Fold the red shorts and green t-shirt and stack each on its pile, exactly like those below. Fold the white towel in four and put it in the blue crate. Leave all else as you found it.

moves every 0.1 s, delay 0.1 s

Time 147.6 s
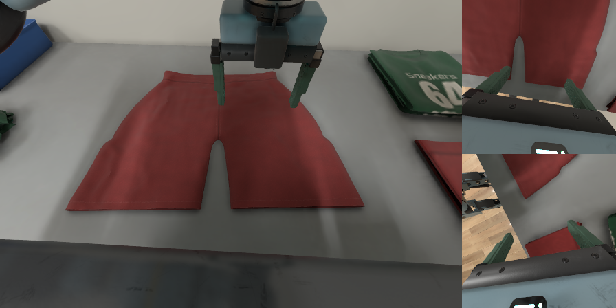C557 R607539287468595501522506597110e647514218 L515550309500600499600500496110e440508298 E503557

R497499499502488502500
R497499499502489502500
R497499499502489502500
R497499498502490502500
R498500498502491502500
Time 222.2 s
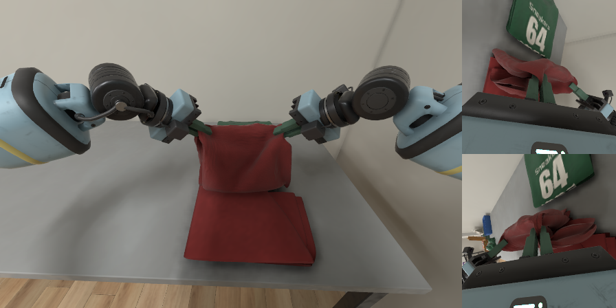C534 R532553350443563553574567501007e620545275 L488553350557563553574433500005e395536278 E500534

R501507479 L499507479
R501505480 L499506480
R501504481 L498504481
R501503483 L498503483e493497494
R501502486 L499502486
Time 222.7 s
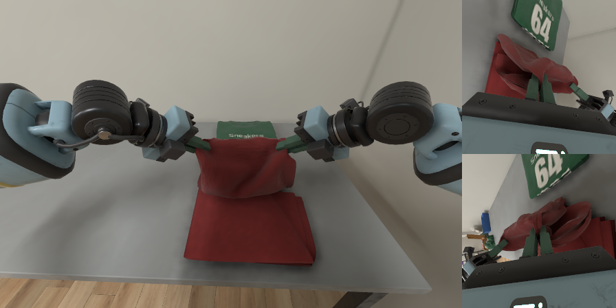C534 R532557339443563553574567501007e626547270 L488557339557563553574433500005e390537275 E500534

R501501492 L499500492
hold
hold
L499500500
hold
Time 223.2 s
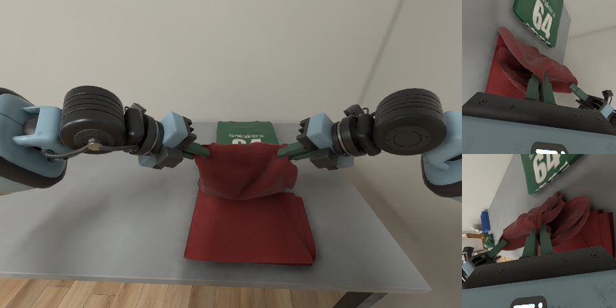C534 R533558335443563552574567501007e627548269 L488558335557563553574433500005e388537273 E500534

hold
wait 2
R501499500
R501501496 L499502496
R501504491 L499505491499500500500
R501506487499500499500e506498494 L499507488
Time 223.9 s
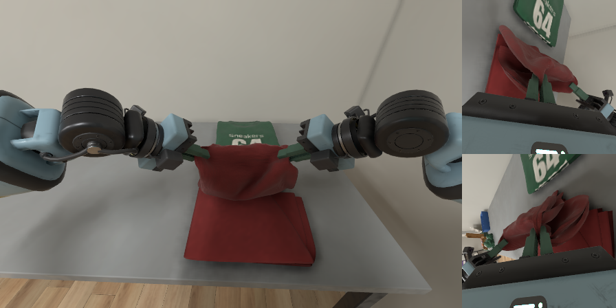C534 R533559333443563552574567501007e628548268 L488559333557563553574433500005e388537273 E500534

R500508486499499499500 L499508486499501501500
R500509485499499499500 L499509484499501502500
R500511483498499499500 L499510483499501502500
R500511482498499499500 L500511482498501501500
R500512481499499499500 L500513482498501501500
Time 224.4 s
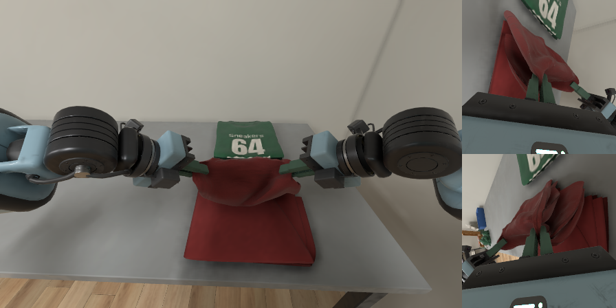C534 R532565324443566549576565500007e631549264 L488564323557566550576435500005e385539271 E500534

R500513481498499499500 L500514482498501501500
R499514482498498499500 L500514481498501501500
R499515482498498499500 L500514481498502501500e496501496
R500516481497498499500 L499515482498502501500
R500516481497498499500 L500516482497502502500
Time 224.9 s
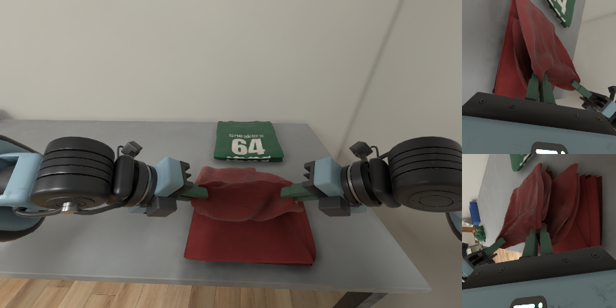C534 R532572315443568546577564500007e634551261 L489572314557568546577436500005e383541269 E500534

R500517482497497499500 L500517482496503502500
R500517484497497499500 L500516483497503501500
R500517484496497498500e503501496 L500516484497502501500
R500515485496498498500 L500517485497502502500
R500515487497498498500 L500516487497503502500
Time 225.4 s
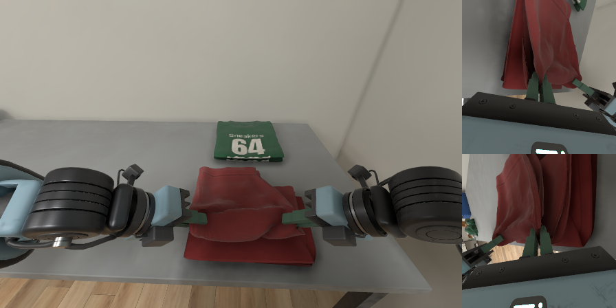C534 R532581305443573538579562500007e636553258 L489581305557572539578438500005e382544268 E500534

R500516488497497498500 L500515488496503502500
R500515489497497498500 L500515489496502502500
R500514490497498498500 L500513490497502502500
R500512491497498498500 L500512491497502502500
R500511492497498498500 L500511492498502502500e501500501
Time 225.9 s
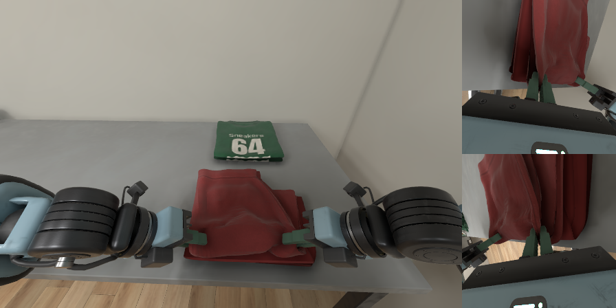C534 R532589299444576532581559501007e636555257 L489589299556576532581441500005e382548268 E500534

R500509493497499499500 L500509494498502502500
R500506496 L499505496
hold
hold
hold
R496498499500499499517 L503498500500500500519
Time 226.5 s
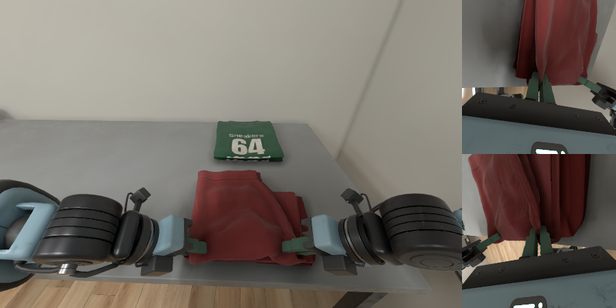C534 R532592297444578530581558500007e636556256 L489592297555578529582442500005e382548268 E500534

R493495499 L506495500
L505496500
R499499500 L501499500
R504497500 L496497500
R508495500 L491495500
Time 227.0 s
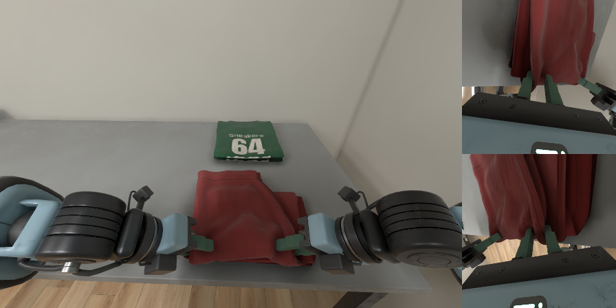C534 R531590297445578529582557501024e635556259 L490590297555578529582442500024e384547270 E500534

R512494500 L488494500
R515492500 L485493500
R517491500 L483492500
R517492500 L483492500
R517492500 L483492500
